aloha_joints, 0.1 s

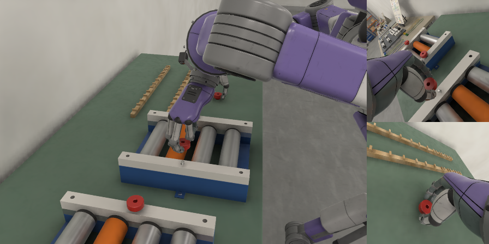R joints 133 88 -125 120 -142 63 -92, 447 -424 822, 0 0 -100, 80 -59 0, 38, tips 15 21 124, 23 74 125, 6 75 125, -10 40 65. L joints 144 21 -114 110 89 -102 153, 476 108 943, 0 0 -100, -35 -94 0, 27, tips 15 -26 124, 24 -67 125, 6 -68 125, -10 -44 56. Torso joints 366. Base. Camera 357 684 1345, 17 -84 -51, -98 -21 1
[2.510, 0.370, -1.992, 1.928, 1.546, -1.777, 2.666, 0.28, 0.015, -0.026, 0.124, 0.024, -0.067, 0.125, 0.006, -0.068, 0.125, -0.010, -0.044, 0.056, 2.330, 1.531, -2.189, 2.103, -2.470, 1.098, -1.612, 0.40, 0.015, 0.021, 0.124, 0.023, 0.074, 0.125, 0.006, 0.075, 0.125, -0.010, 0.040, 0.065, 0.366, 0.000, 0.000, 0.000]

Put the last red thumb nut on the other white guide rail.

[2.510, 0.370, -1.991, 1.929, 1.546, -1.777, 2.666, 0.12, 0.017, -0.039, 0.122, 0.022, -0.057, 0.123, 0.007, -0.064, 0.123, -0.010, -0.044, 0.056, 2.324, 1.531, -2.191, 2.102, -2.477, 1.094, -1.605, 0.35, 0.015, 0.022, 0.124, 0.023, 0.073, 0.125, 0.006, 0.073, 0.125, -0.010, 0.040, 0.065, 0.366, 0.000, 0.000, 0.000]
